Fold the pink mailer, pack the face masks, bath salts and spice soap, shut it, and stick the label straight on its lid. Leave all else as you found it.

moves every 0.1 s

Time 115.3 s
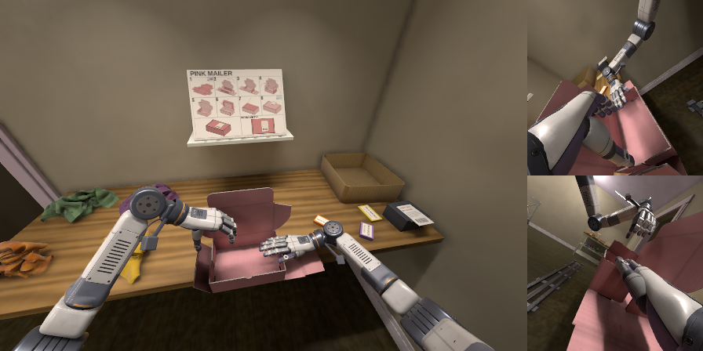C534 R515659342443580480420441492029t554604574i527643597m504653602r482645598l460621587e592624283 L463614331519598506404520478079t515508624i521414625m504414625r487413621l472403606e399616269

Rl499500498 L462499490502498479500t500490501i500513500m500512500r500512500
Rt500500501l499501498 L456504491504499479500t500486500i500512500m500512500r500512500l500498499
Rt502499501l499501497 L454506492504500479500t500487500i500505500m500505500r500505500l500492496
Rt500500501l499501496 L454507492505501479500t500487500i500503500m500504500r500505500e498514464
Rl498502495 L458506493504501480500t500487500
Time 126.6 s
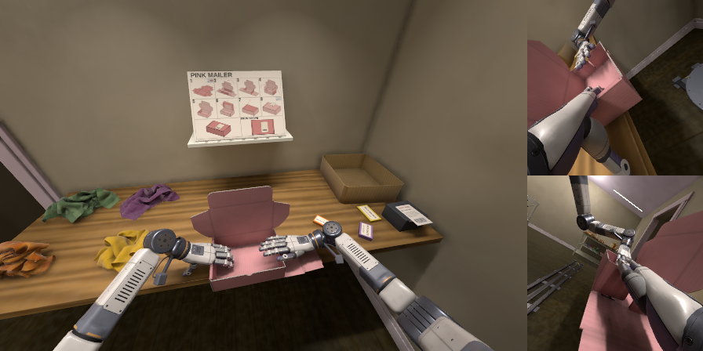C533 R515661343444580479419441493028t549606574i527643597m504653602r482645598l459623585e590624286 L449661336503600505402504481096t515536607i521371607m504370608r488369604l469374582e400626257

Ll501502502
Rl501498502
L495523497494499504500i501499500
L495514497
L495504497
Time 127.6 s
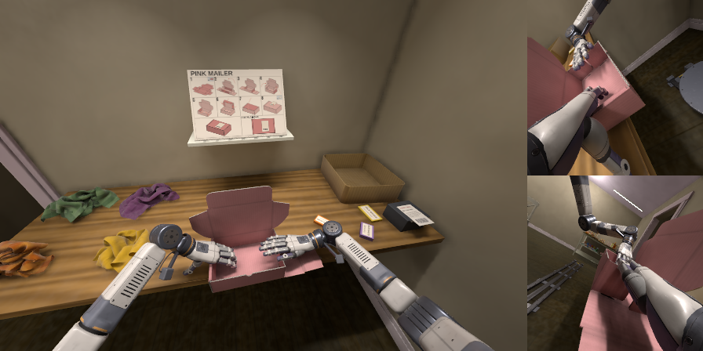C533 R515660342444580479419441494027t550606574i527643597m504653602r482645598l461622586e591624284 L453659334496600500402496481096t515536607i521370607m504369608r488369604l470376585e402624259

Rt502498502 L502516501
L500518500l500499499
Rl499499501 L500518500
Rl499499501 Lm499503503
Lm499503504
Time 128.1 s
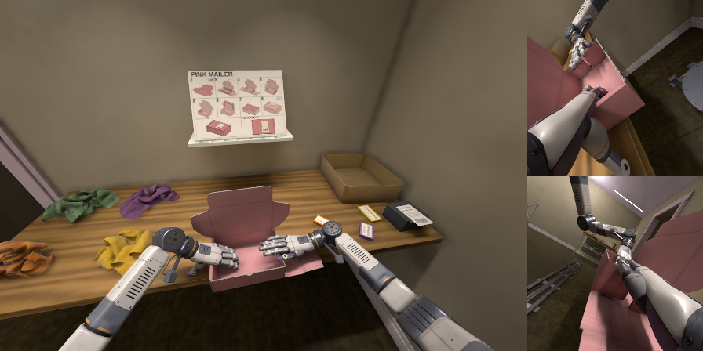C533 R515661343444580478419441494028t549605575i527643597m504653602r482645598l460622586e591624285 L453663335498600502402499481096t515536607i521370607m504367605r488369604l469375584e403626259

Rt503499501 Lm499504505
Lm499505505
hold
Lm500508506
Rt502498500 Lm500509506
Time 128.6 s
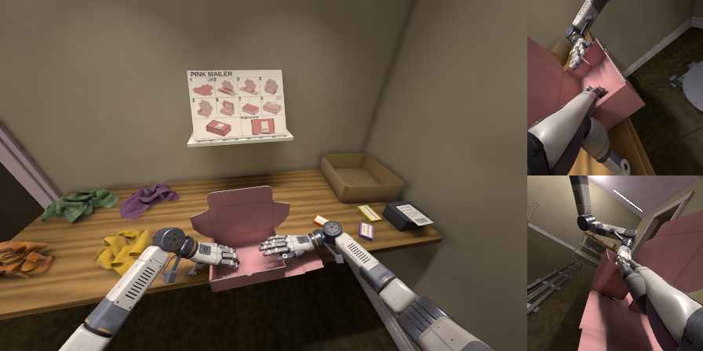C533 R515660343444580479419441494028t550606575i527643597m504653602r482645598l460622586e591624285 L453663335499600502402499481096t515536607i521370607m504365606r488369604l469375584e403626259

Rt503498500
Lm500510507
Rt502499501 Lm500511507
R499504501t502499501 Lm500512507
R499497501t501500501 Lm500513507
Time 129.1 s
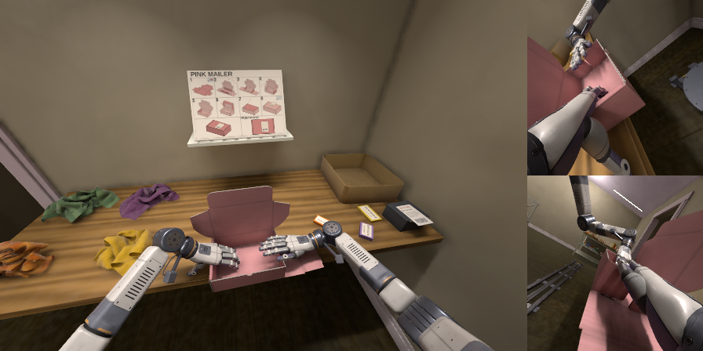C533 R515660343444580479419441494028t550605574i527643597m504653602r482645598l460622586e591624285 L454663335499600502402500481096t515536607i521370607m504366606r488369604l469375584e403626258

R502488501t500500501
R518482500t500500501l499500501e519491496 L497514498m500514508
R537482499500501500500t504499500l500501499e528487491
R549492496501503499500e533487482 L497514498m500515508
R552500492503505498500t504499499l501502498
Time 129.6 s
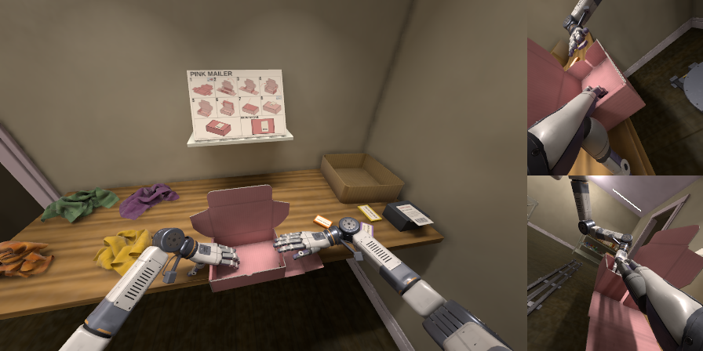C533 R531654341444581481418443495029t555604575i527643597m504653602r482645598l460621588e601620281 L454662335500600502402500481096t515536607i521370607m504367606r488369604l469375584e402626258

R551507488503506498500l500502497 Lm500516508
R551509487503507498500
R551510487504507497500l500501498 Lm500517509
R551509488504507497500
R550510487504506497500l500502497e524482473 Lm500518509
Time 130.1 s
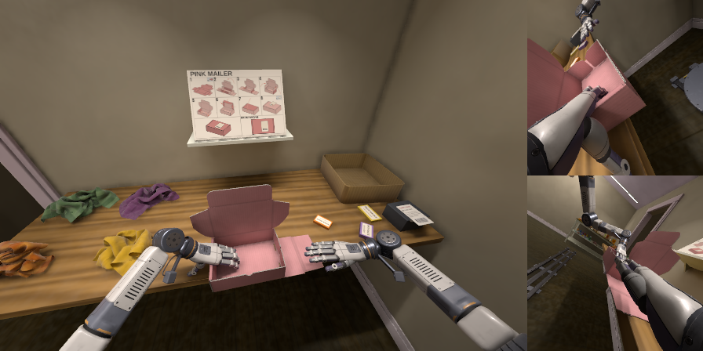C533 R560658333446584495416447502029t556604574i527643597m504653602r482645598l461621588e618611263 L454662335500600502402500481096t515536607i521370607m504367607r488369604l469375584e402626258

R550510487503506497500
R551510487503507497500 Lm501519509
R548509488503507497500
R532507492 Lm500520509
R513503498501501498500 Li500499500
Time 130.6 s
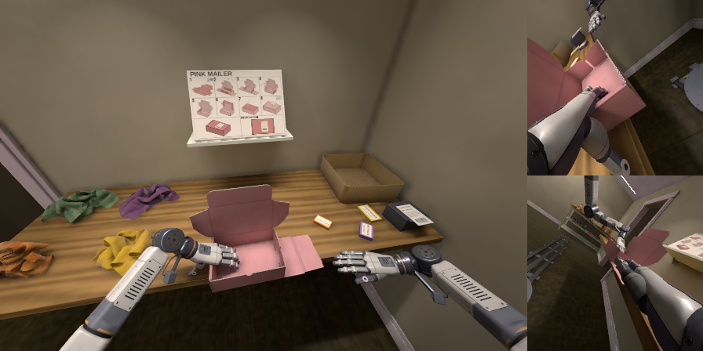C533 R579661329449586504414449507029t556604574i527643597m504653602r482645598l461621588e624606254 L454662335500600502402501481096t515536607i521370607m504368607r488369604l469375584e402626258

R501502502500500499500
Lm501520510
Lm500521510
hold
Li500501501
R498500502 Lm501522510
Li500501500
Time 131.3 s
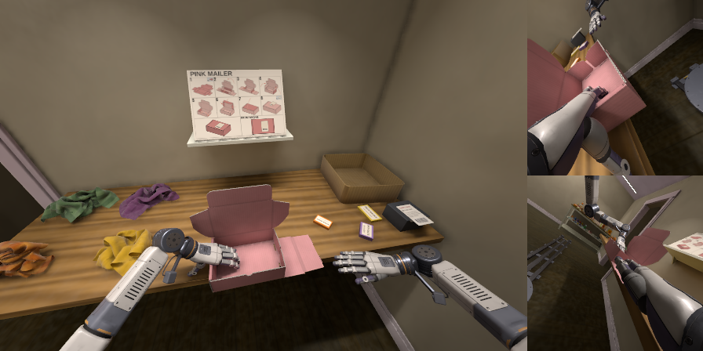C533 R579661329450586504414450507029t556604574i527643597m504653602r482645598l461621588e624606254 L454662335501600502402501481096t515536607i521370607m504368607r488369604l469375584e403626258

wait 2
Lm500522510
Lm500523510
Rt503499500r500501498l500501499
Rt522482508i498497503m500497502
Rt530450524i496492507m500491505r501500499l501501498
Rt512417537i495489508m500487505r503494504l504501499
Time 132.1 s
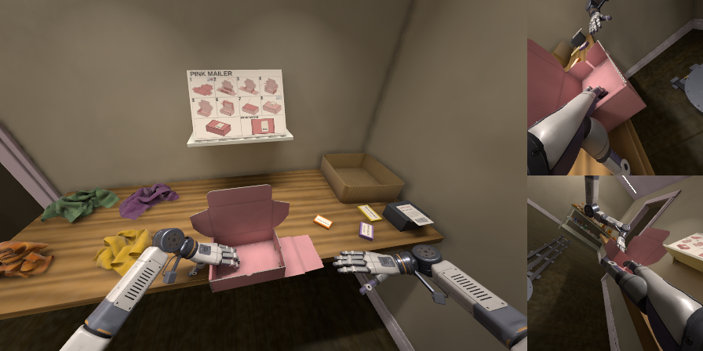C533 R579661329450586504414450507053t581574590i524638602m504647606r483643600l462621588e624606254 L454662335501600502402501481096t515536607i521370607m504369607r488369604l469375584e403626258

Rt470399534i496491506m500482503r505485508l507503497 Lm501524510
Rt437408511i498494503m500489500r504485506l507504495
Rt443444497r502495499
Rt467471489i500499501m500498500r500501497
Rt487489492r500502498
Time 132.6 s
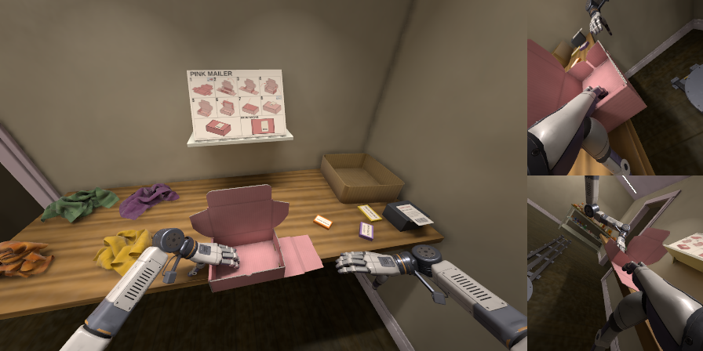C533 R579661329450587504414450507096t519466611i521630607m504632608r487631604l469623586e624606254 L454662335501600502402502481096t515536607i521371607m504369607r488369604l469375584e403626258

hold
Rt496498497
R498510503t499499499 Lm500524511
R496530507
R494547511
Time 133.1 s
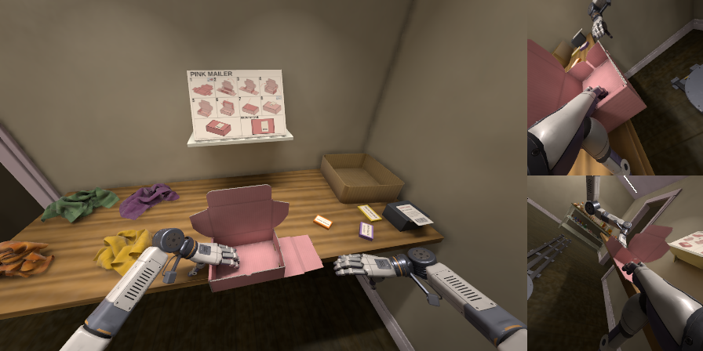C533 R578669330450586504414450507096t515463606i521630607m504631608r487631604l470623586e622609256 L454662335501600502402502481096t515536607i521370607m504370608r488369604l469375584e403626258

R491552515e472527525
R486544512e476521522
R477526505
R470512498 Lm500523510
R467506495
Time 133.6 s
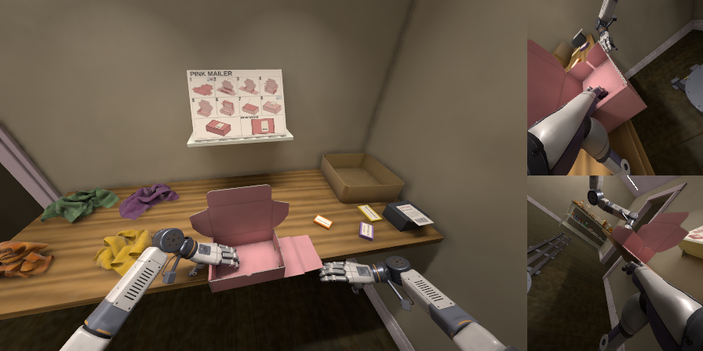C533 R568684332450586504414450507096t515463606i521630607m504631608r487631604l470623586e611619262 L454662335502600502402502481096t515536607i521371607m504370608r488369604l469375584e403626258

R470501495
R478490498
R488479500
R498472502500498499500
R502469504500496499500e516483502
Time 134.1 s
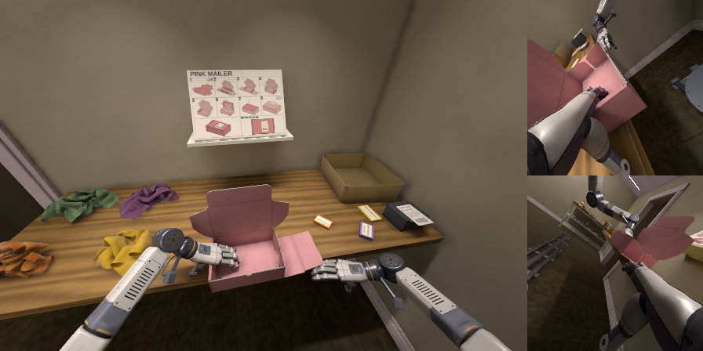C533 R560676331451587503413451505096t515463606i521630607m504631608r487630605l470623586e614618258 L454662335502600502402502481096t515536607i521371607m504370608r488369604l469375584e403626258

R503467506500495498500
R501472505499495498500 Lm501522510
R500485503
Rr500501499
R499501501500500500500 Lm500522510
hold
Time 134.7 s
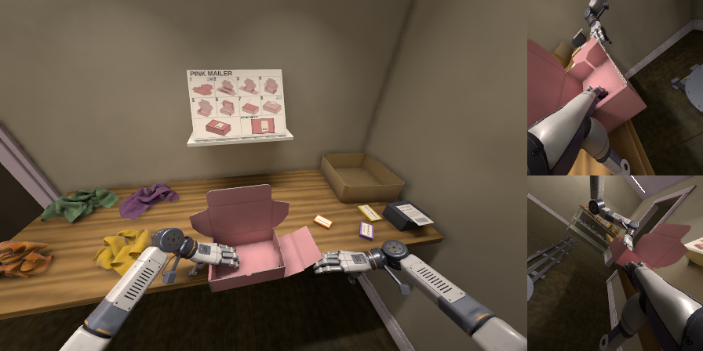C533 R561666332453588500412453501096t515463606i521630607m504631608r487630604l470623586e618612260 L454662335501600502402502481096t515536607i521370607m504370608r488369604l469375584e402626258

R499500502500499500500t500504504i500494505m500494505r500496504l502495506
R495490505500495500500t500511509i500487510m500487510r500489510l502488511
R490478508500490499500t500512509i500487510m500487510r500488510l501488511
R487471510500486499500t500510507i500487509m500487509r500487509l500488509
R485469511500486499500t500507504i500488508m500488508r500487508l500487508
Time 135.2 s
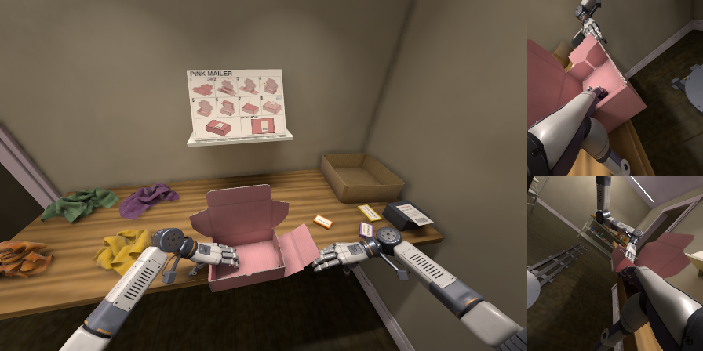C533 R557656335454589493413454485096t515477617i521613621m505613622r488613618l472602604e617610269 L454662335501600502402502481096t515536607i521371607m504370608r488369604l469375584e403626258

R481470511499487501500i500488507m500488506r500488506l500489506
R476471512499488502500t500504502i500486505m499488503r500488503l500489505
R472475512499491504500t500505503i500487502m499488501r500488501l500488503
R469479512498494505500t500508504i500490500m499488500r500489500l500487502
R466483512497498507500t500508504i500489500m499488500r500489500l500490500 Lm502521509
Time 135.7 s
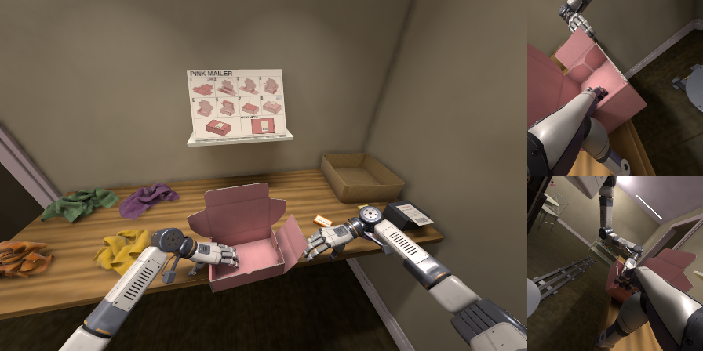C533 R544644339451586484418448474094t515485622i521594625m505594625r488593622l473582611e611612279 L454662336502600503402502480096t515536607i521371607m501371609r488369604l469375584e402626258

R464486512498500507500t500511503i500488500m499488500r500489500e483507515 L497515497496500508500m503520509
R463490512498502507500t500511502i500487500m499488500r499489500l499495499 Lm504519509
R464492512498504506500t500509501i500488500m499488500r500489500 Lm505517509
R475496509498503504500t500513500i500488500m499488500r500488500 Lm505516509
Rt500513500i500495500m499495500r500495500 Lm505515509
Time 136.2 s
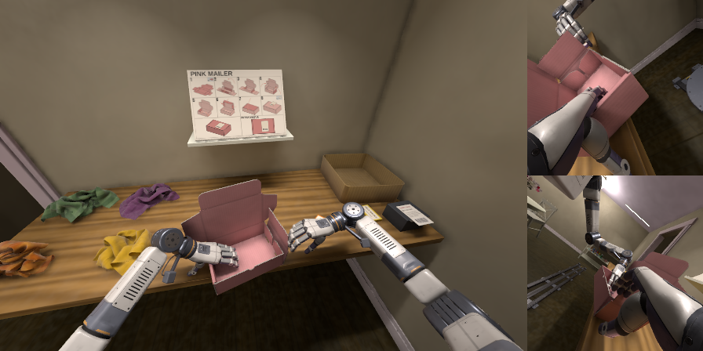C533 R529638343442580484423440478057t515503624i521575625m504575625r488576622l472575609e602616285 L454662336502600503402502479096t515536607i521371607m503373609r488369604l469375584e403626258

R498502502t500512500i500496500m500496500r500495500 Lm505514509
Rt500512500m500498500
Rt500513500 Lm504513508
Rt500507500i500496500m500498500 L498516496
Rt501516497i500490498m500495499 Lm504512508
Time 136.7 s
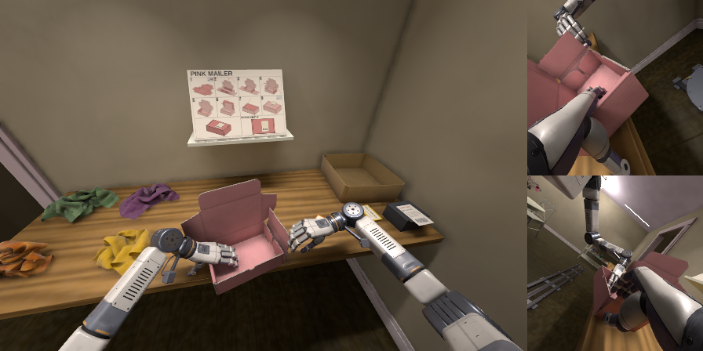C533 R529638343442580484423440478037t515519624i521571625m504572625r488572622l472575609e602616285 L453662336502600503402502479096t515536607i521370607m504372609r488369604l469375584e403626257

R500502503500497500500t502522494i500487497m500493498
R500502505500491500500t500500501i500504500m500501500 L499516496m504511508
R500501507499486500500t499491502r500501500 L499517496m504511507
R500501508499484500500i500509502m500505502
R500500508500483500500m499504502 L499517497m503511507
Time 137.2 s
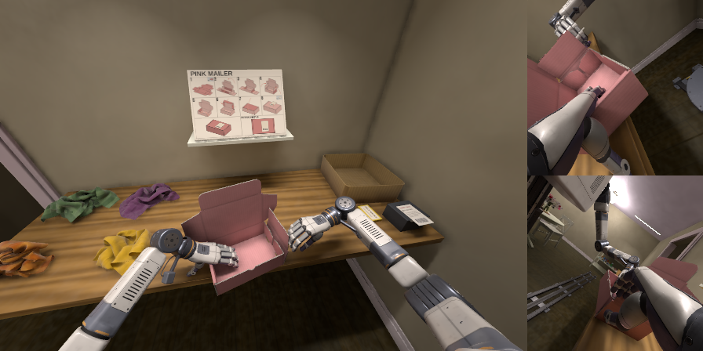C533 R529639345447579471430439462035t515522624i521572625m504572626r488573622l472575609e594614295 L453662336502600503402502479096t515536607i521370607m505370609r488369604l469375584e402626257

R501500508500483500500m499503501 L500517497
R500500508500483499500e479485528 L500518496
R500501507500483499500e480482527
R498501510500487500500e482481525 L499518497m502511507
R494501516m500499500r500501499e483483522
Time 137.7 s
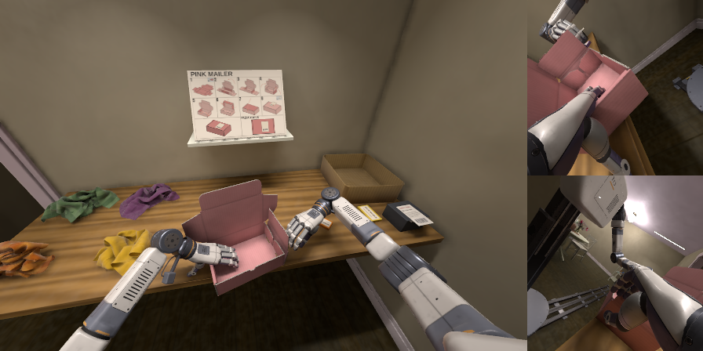C533 R529639348455579460441439446036t515521624i521572625m504573626r488573622l472575609e584606309 L453663336502600503402502479096t515536606i521370607m505370608r488369604l469375584e403626258

R490501521500501499500e485486518
R488501522500507499500m500499499e489491511
R487501521500511500500e494497504 Lm501510508
R487501520500514500500r500500501e500501500 Lt500500499
R490502517500513500500m500501500
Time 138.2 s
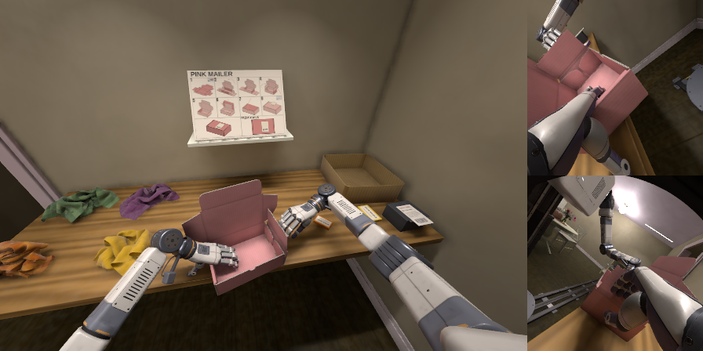C533 R523638357449580467433440456035t515521624i521572625m504571625r488573621l472575609e580604311 L453663336502600503402502479096t515537606i521371607m505370608r488369604l469375584e403626258

R495502510m500502501
L499518497
R499501503500501500500 Lt500500501m501510508
hold
R500502502 Lm500510508
R499502501499500500500m500502500
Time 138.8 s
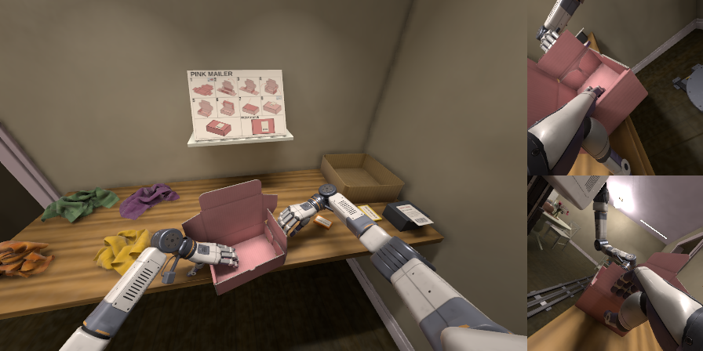C533 R522638359448580470431440459036t515521624i521572625m504572625r488573622l472575609e581604311 L453663336502600503402502479096t515537606i521371607m505370608r488369604l469375584e403626258

R491498496497503504500
R482495492495507507500
R477502494496507506500
R475512500499505503500
R475516504502502496500
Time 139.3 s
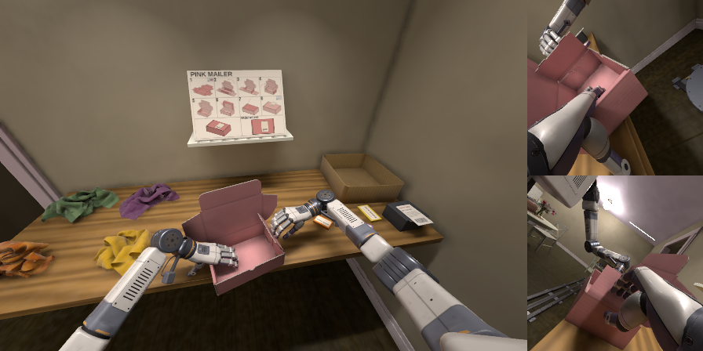C533 R513638356440574471433433468035t515521624i521570625m504573625r488573622l472575609e581610307 L453663336502600503402502479096t515537606i521371607m504370608r488369604l469375584e402626258

R478516504505501488500i500502500
R484512503508500484500i500502500 Lm500509508
R490509501508500483500i500502500m500500501
R494507501508500483500i500501500 Lt500499500
R495507501507500483500m500499501
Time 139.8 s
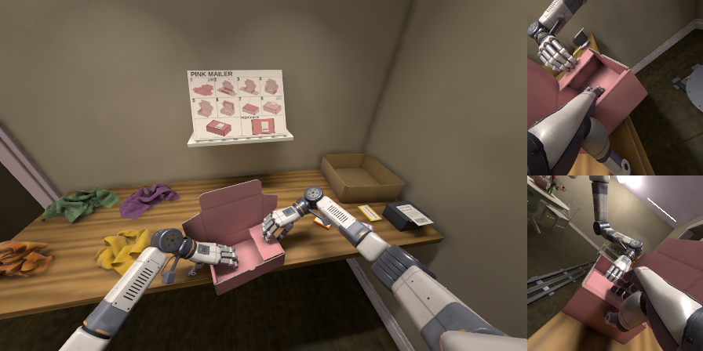C533 R507643356460590481419456461037t515521624i521573625m504573625r488573622l472575609e582608308 L453663336502600503402502480096t515537606i521371607m504370608r488369604l469375584e403626258

R496509501508501482500i500499500e507490505
R496511501508501482500e505489506
R497512501508500482500
R497513501507500482500
R497514501508500482500m500499500 Lt500501500
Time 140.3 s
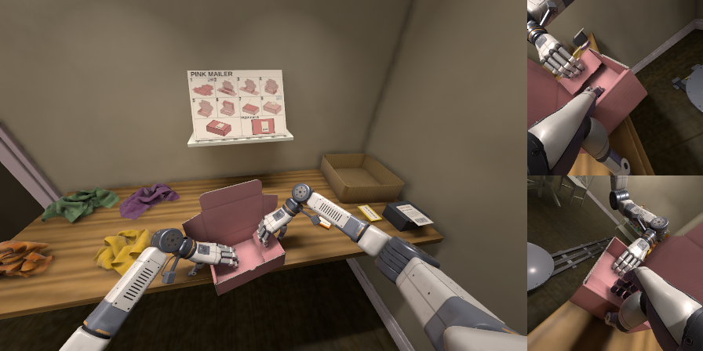C533 R506647356490599495410489458036t515521624i521572625m504573626r488573622l472575609e583603311 L454663336502600502402502480096t515536606i521370607m504369608r488369604l469375584e403626258

R497513501508500482500
R497513501508500482500
R497512501507500483500
R498510501505500488500t500501501m500498500
hold
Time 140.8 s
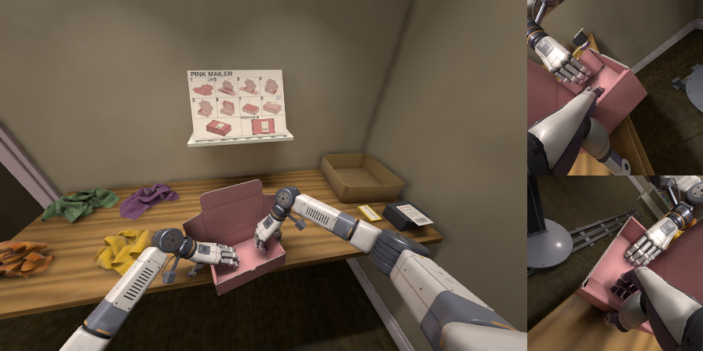C533 R506652356519598509411521458037t515520625i521572625m504572626r488573622l472575609e579600314 L454663336502600502402502480096t515537606i521371607m504369608r488369604l469375584e403626258

R500503503m500498499 Lm500511508
Rm500499499
hold
R501502503t500506499i500499500r500494500l500494500
R502502503t501518496i500493499m500496499 Lm500511507
R503503504t502529491i499487497m500492498
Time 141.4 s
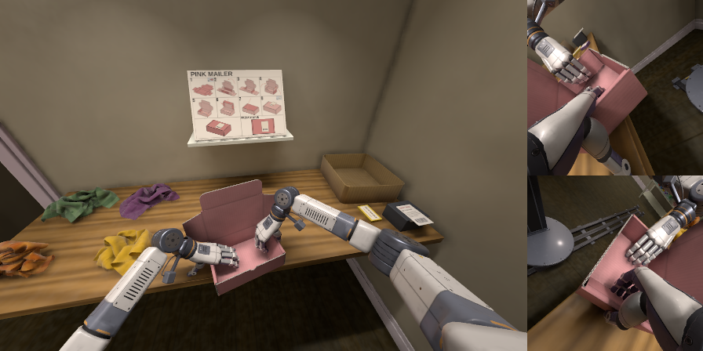C533 R506652356519598509412521458033t515524625i521572625m504572625r488569622l472571609e579600314 L454663336502600502402502480096t515537606i521371607m504369608r488369604l469375584e403626258

R503502504t503531489i499484496m500490497r500495498
R501502503t503528490i499485496m500491498r500495499l501498500
R500502502i500486496r500496499l501498500
R500502503i500486496m500492498l500497500
R500502503t503525490i500487496m500493498r500497499l500497500 Lt499499500m500511508
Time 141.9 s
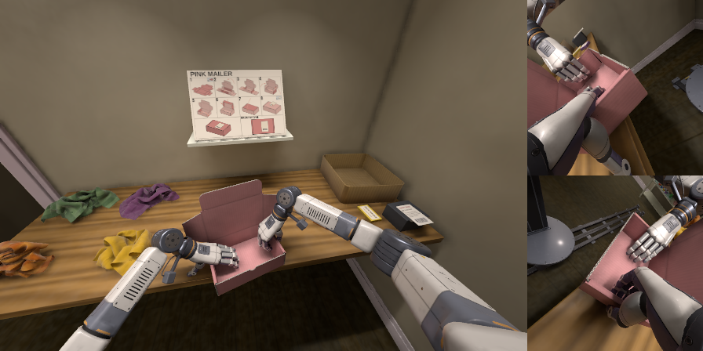C533 R508653357519598509412521458014t515534622i521563624m504564624r488564621l473567609e580600314 L454663336502600502402502480096t515537606i521370607m504370607r488369604l469375584e402626258

R500502502t503523491i500487496m500494498l500497500 Lt500499500
Rm500494499l500497500
Rt502520492i499488496r500499500
Rt502520492m501495499l500498500
Ri499489496l500498500
Rt503521492r500499500l500498500 L498517497m499511509
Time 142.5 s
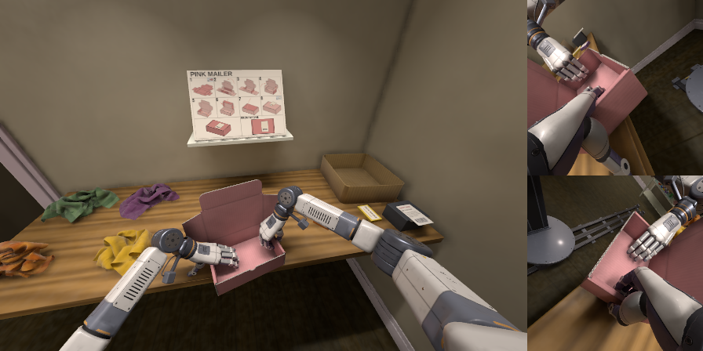C533 R509653357519598509411521459005t515539622i520559623m504559623r488561620l472562609e580600314 L453663336502600502402502480096t515536606i521370607m504369607r488369604l469375584e402626258

Rm500495498l500498500 L498513497
Ri500488496 L498509497
Rt502522491m500494498r500499500l500498500 L498504498m500511508
L498501498
R497502500i499487495 L498497499
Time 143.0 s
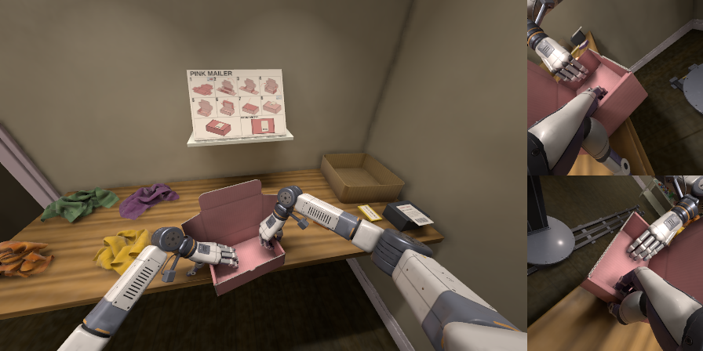C533 R509653357519598509411521458005t515539622i521559624m504560624r488560620l472560609e580600313 L453661334499600501402499480096t515536606i521371607m503371611r488369604l469375584e402625258

Rr500499500 L498493499m502509504
Ri499485494m500492497r500498500 L499481500
L500467500
L500458501m500493495
R500503501 L499458500m500491494
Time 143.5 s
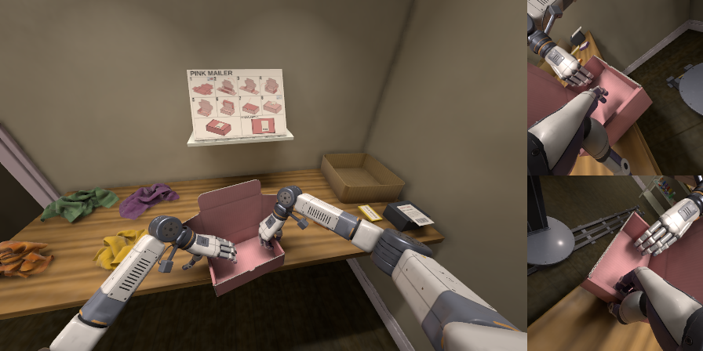C534 R509653356519598509412521458004t515539622i521559624m504559624r488560621l472559609e581600313 L453649334495600499402495480096t515536606i521371607m504378614r488369604l469375584e400622262

R504503504500501500500r500497499 L497458500500499500500m500492494
R509502508500503500500 L494460498500498499500
R513503511499504500500 L483467495502494497500
R514503511499504500500 L471476492503489494500e482500478
R513503511500503500500 L461485489504486492500e479504466
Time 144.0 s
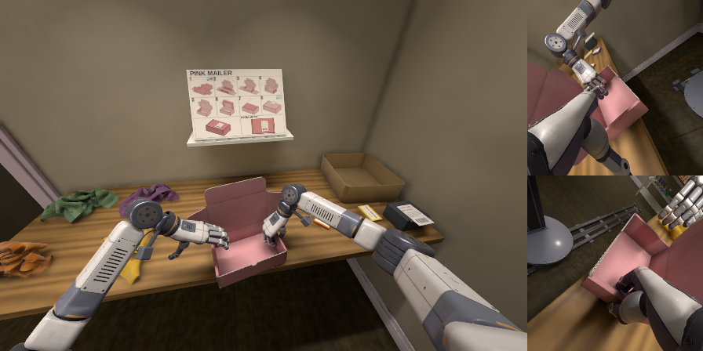C534 R513653360519598507410520462004t515539622i521559624m504559624r487559620l472559609e582599313 L446630332499600502404499472096t515536606i521370607m504370608r488369604l469375584e394618261

R513503511500503500500 L458489487504485492500
R513503511500504499500 L458491488504485492500
R514503512500504499500 L459491488504485492500
R514503512500504500500 L460491488505485492500
R514503511500503500500 L460491488505485492500
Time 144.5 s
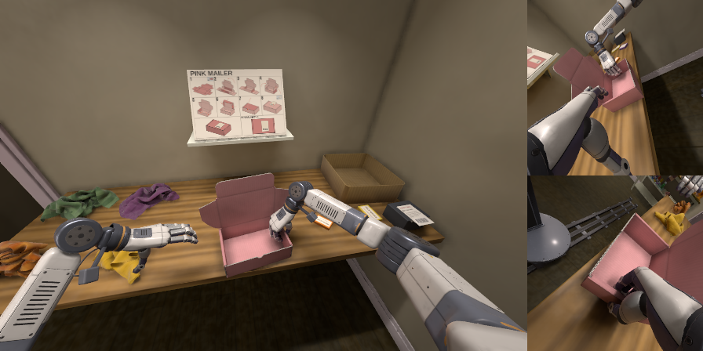C534 R519653366519598507408520468004t515539622i521559624m504559624r487559620l472559609e584598313 L426625326512599512416517448096t515536606i521371607m504370608r488369604l469375584e384618240

R513503511500503500500 L459491488504485492500e493502461
R513503511500504499500 L459491488504485492500e497503464
R514503512500504500500t502521491r501497499 L459491488504484492500e500503466
R513503512500504500500 L461491488504485493500e502503470
R509503508 L474494492503490496500e503502481
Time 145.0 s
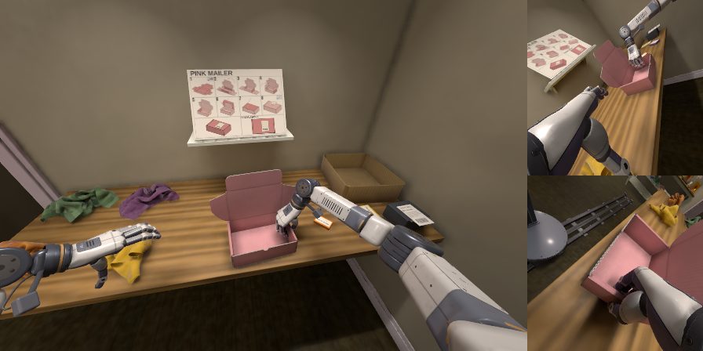C534 R526653371519598505406520473004t515539622i521559624m504559624r488558620l472559609e585597313 L405619319521595525437533430096t515536606i521371607m504370608r488369604l469375584e383619221

hold
L499501501500500500500
R501503501
Rt501520492r500497499
Rt500511496i500492497m500496499r500498499
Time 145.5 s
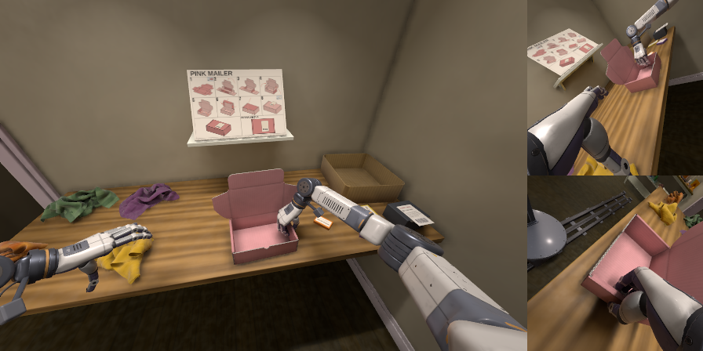C534 R526653372519598505406520474004t515539623i521559624m504559624r488558620l472559609e585597313 L403619318522594527439534428096t515536606i521371607m504370608r488369604l469375584e384620219

Rt500501500i500499500m500499500r500499500 L501500501
Rt500498500i500502500m500502500r500502500l500502500
Rt500497500i500504500m500504500r500505500l500505500
Rt500489500i500510500m500508500r500508500l500511500
Rt500485501i500514501m500512501r500511501
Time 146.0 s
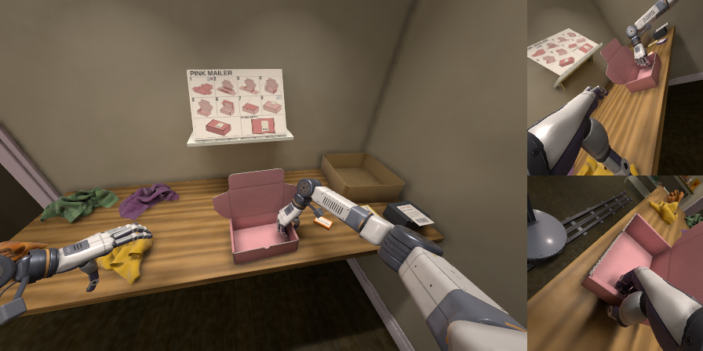C534 R527653372520598505406520474019t515531623i521566624m504565624r488564620l472567609e584597313 L403619318522594527439534428096t515536606i521371607m504370608r488369604l469375584e383620219

Rt500489501i500508501m500508501l500509500
Ri500502501r500505501
hold
Rt500499500r500501500
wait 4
R501499499
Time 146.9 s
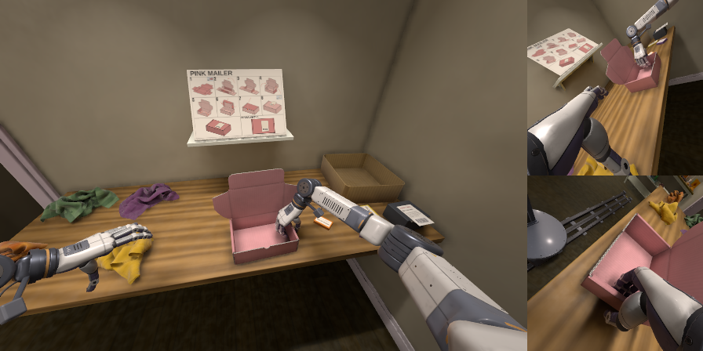C534 R526653372520598505406520474033t515522624i521571625m504571625r488571621l472574609e584597313 L403619318522594527439534428096t515536606i521371607m504370608r488369604l469375584e383620219

hold
hold
R500500499
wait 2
R501498500500501503500t500495500i500505500m500505500r500505500l501505500
R503496501499501505500t500483500i500517500m500516500r500514501l501516500
